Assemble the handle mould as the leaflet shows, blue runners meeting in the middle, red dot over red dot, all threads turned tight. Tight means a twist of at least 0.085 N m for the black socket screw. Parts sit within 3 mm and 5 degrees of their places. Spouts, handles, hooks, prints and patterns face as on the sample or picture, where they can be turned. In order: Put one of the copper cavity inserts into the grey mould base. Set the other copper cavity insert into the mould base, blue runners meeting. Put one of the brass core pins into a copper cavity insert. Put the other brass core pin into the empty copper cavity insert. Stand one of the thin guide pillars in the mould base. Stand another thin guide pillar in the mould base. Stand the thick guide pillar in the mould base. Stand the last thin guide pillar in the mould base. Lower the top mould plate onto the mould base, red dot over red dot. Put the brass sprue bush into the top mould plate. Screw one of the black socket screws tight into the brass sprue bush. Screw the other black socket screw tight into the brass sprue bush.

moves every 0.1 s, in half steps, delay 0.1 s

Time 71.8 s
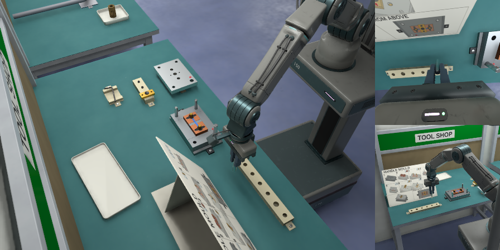C549 R534713401501600500454500589011e588608452

R424500579
R424500577
R424500577
R427500574
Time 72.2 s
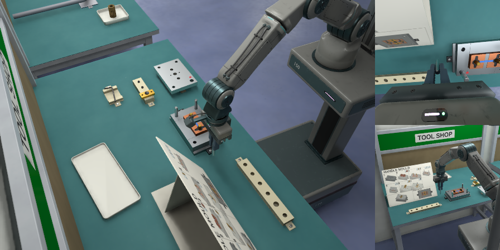C549 R518713417500600500454500589011e579608460

R440500561
R457500545
R478498525
R491498508
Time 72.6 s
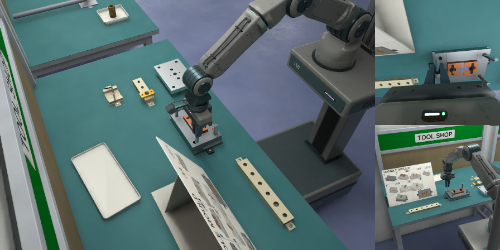C549 R506714430500600500454500589011e573611467

hold
hold
R500506500
R502514499
